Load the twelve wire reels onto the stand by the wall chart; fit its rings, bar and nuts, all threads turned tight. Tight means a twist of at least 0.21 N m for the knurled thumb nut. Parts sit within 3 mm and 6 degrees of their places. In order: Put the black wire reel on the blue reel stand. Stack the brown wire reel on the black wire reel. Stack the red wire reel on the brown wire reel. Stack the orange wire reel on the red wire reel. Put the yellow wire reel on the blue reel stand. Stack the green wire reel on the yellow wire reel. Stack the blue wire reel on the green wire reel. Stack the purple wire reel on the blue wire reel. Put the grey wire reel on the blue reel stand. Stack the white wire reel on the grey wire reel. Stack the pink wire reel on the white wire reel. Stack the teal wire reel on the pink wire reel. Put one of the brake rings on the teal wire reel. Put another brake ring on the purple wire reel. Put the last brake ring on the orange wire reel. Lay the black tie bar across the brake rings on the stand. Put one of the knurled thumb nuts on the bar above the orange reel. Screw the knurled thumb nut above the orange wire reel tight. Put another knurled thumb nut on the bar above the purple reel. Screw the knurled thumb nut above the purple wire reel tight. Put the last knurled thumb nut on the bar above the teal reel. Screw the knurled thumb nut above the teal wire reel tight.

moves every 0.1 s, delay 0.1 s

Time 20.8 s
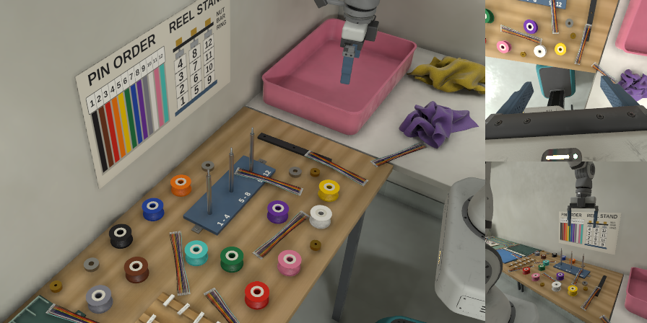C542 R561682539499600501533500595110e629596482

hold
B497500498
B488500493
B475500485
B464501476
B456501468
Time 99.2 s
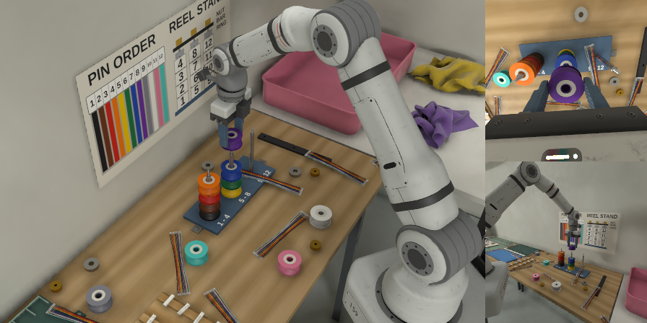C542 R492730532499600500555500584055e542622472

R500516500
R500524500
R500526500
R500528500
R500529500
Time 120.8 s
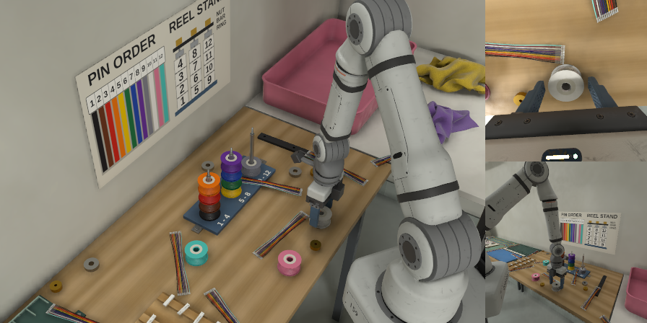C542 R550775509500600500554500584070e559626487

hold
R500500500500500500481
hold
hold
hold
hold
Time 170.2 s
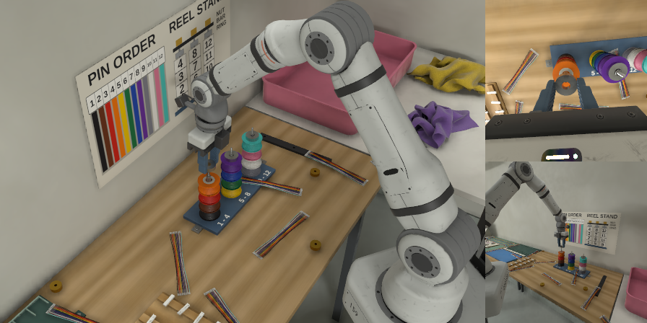C542 R479734511494600504555500584035e536618461

R500505500
R500506500
R500506500
R500506500
R500505500
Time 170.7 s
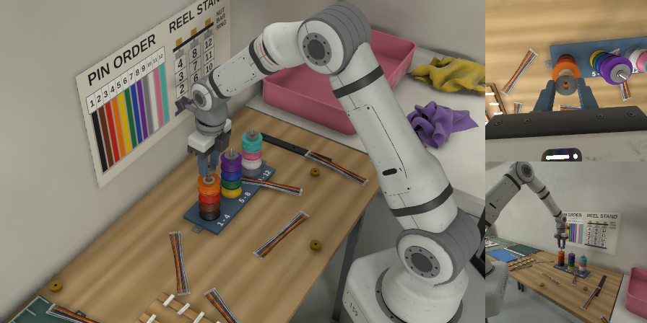C542 R479737511494600504555500584035e535619462

R500505500
R500506500
R500506500
R500506500
R500506500
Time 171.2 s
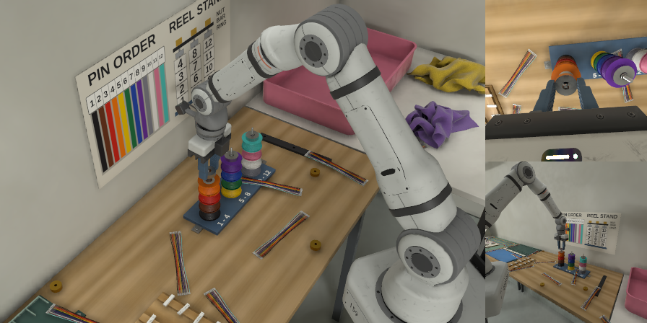C542 R479740511494600504555500584035e534621463

R500506500
R500506500
R500505500
R500505500
R500505500
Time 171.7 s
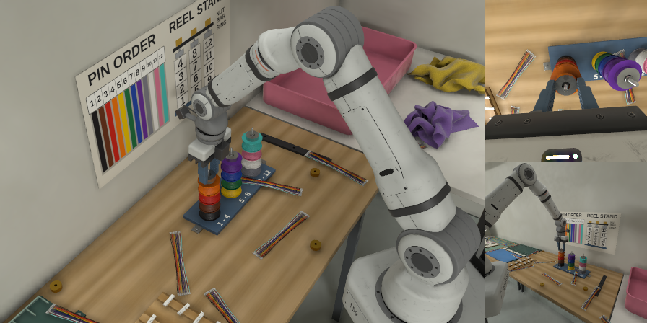C542 R478743511494600504555500584035e533622464

R500504500
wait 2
R500500500
hold
R500500500500499500514
hold
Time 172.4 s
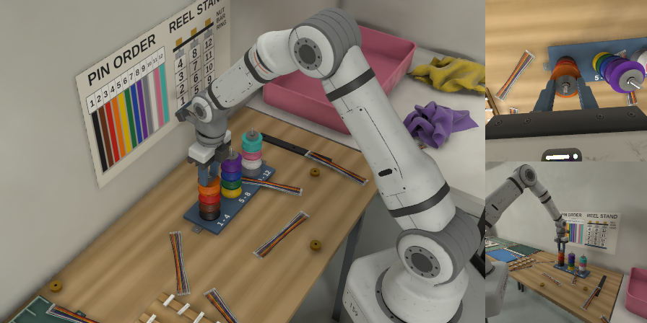C542 R478745511494600504555500584036e533623464

hold
hold
hold
R501493500499501499500
R501482500498501498496
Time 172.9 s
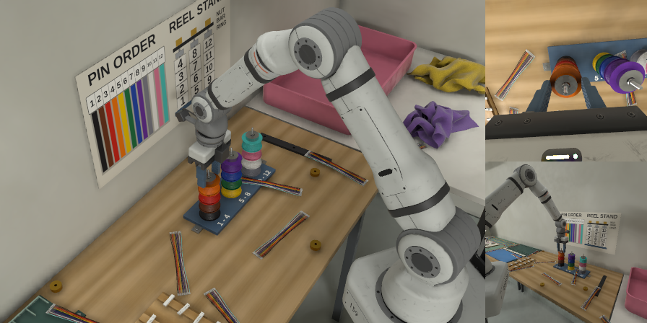C542 R479743511494600503555500584049e533622464

R505473502498500497500
R511470506498500496500
R525480514498500496500
R539495522498501498500
R549510527
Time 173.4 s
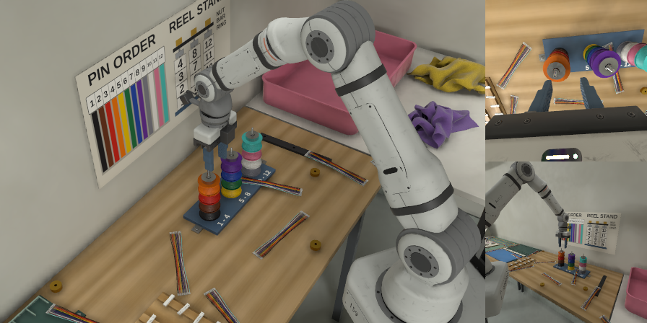C542 R488734516499600500555500583045e539618464

R551517528500501500500
R550520528
R550520528500502500500
R550520528
R550520527
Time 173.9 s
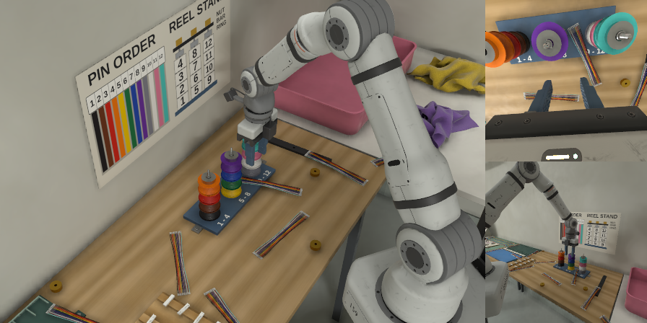C542 R513743530499600500557501582045e549620475

R550520527501501499500
R550520528
R550519528
R550520528500501500500
R550520528500502500500
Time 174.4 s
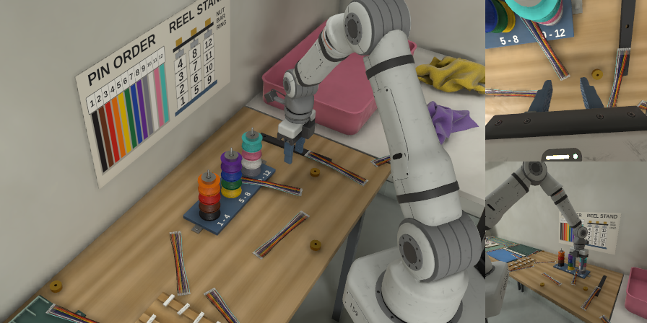C542 R538753544499600500558500581045e560625486

R550520528
R550520528
R549519528501501499500
R541522522
R528525515500502500500
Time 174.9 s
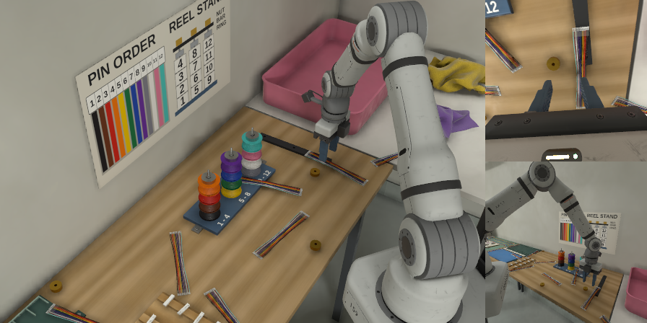C542 R563764557500600500560500580045e572635498

R514521508500501500500
R505512504
hold
hold
hold
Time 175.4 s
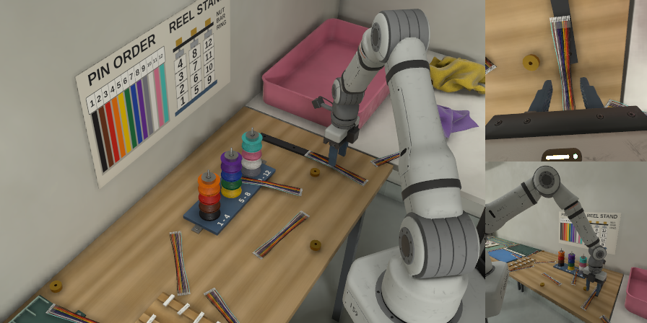C542 R566769559500600500561500580045e574639501

R500508499
R501516498
R501521498
R500518499
R500513499
R500507500
